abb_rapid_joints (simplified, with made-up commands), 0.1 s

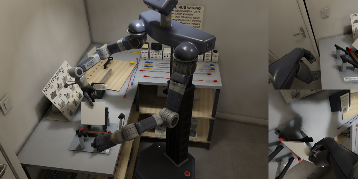R joints 56 63 -85 79 83 -96 135, 458 -223 206, 5 77 -64, -47 -55 -69, 0, tips 16 40 125, 24 55 125, 7 55 125, -10 43 56, -22 42 51. L joints 15 32 -5 75 46 -77 -28, 587 144 235, -2 -42 -91, -88 43 -18, 38, tips 15 -21 125, 23 -73 126, 6 -74 125, -10 -40 66, -21 -39 59. Torso joints 739. Base. Camera 925 1011 1260, -44 -67 -60, -82 57 -5
T_ROB_R: MoveAbsJ [55.8,62.7,-85.0,78.5,83.1,-96.2,135.2], v10, fine, tool0;
T_ROB_R: g_MoveTo 0.4;
T_ROB_R: Set_thumb [16.2,39.8,125.0];
T_ROB_R: Set_index [24.1,55.4,125.4];
T_ROB_R: Set_middle [6.9,54.9,124.7];
T_ROB_R: Set_ring [-10.2,42.7,55.6];
T_ROB_R: Set_little [-22.1,42.0,51.1];
T_ROB_L: MoveAbsJ [14.8,31.9,-5.5,74.8,46.5,-77.3,-28.0], v10, fine, tool0;
T_ROB_L: g_MoveTo 37.8;
T_ROB_L: Set_thumb [14.7,-20.5,124.5];
T_ROB_L: Set_index [23.2,-73.2,125.8];
T_ROB_L: Set_middle [6.2,-73.6,125.1];
T_ROB_L: Set_ring [-9.6,-39.7,65.9];
T_ROB_L: Set_little [-21.1,-38.6,59.1];
Set_torso [738.6];
Set_base [0.0,0.0,0.0];

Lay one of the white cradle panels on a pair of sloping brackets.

T_ROB_R: MoveAbsJ [60.0,58.6,-88.3,82.0,81.6,-94.2,137.7], v300, fine, tool0;
T_ROB_R: Set_thumb [17.2,55.0,119.0];
T_ROB_R: Set_index [22.2,47.2,122.3];
T_ROB_R: Set_middle [6.3,49.7,122.4];
T_ROB_R: Set_ring [-10.5,42.1,56.2];
T_ROB_R: Set_little [-21.7,42.1,51.2];
T_ROB_L: MoveAbsJ [14.8,32.0,-5.5,74.7,46.4,-77.3,-28.0], v10, fine, tool0;
T_ROB_L: g_MoveTo 37.5;
T_ROB_L: Set_thumb [14.8,-20.4,124.5];
T_ROB_L: Set_middle [6.2,-73.8,125.1];
T_ROB_L: Set_ring [-9.6,-40.2,65.3];
T_ROB_L: Set_little [-20.8,-38.6,59.0];
Set_base [0.1,0.0,0.0];
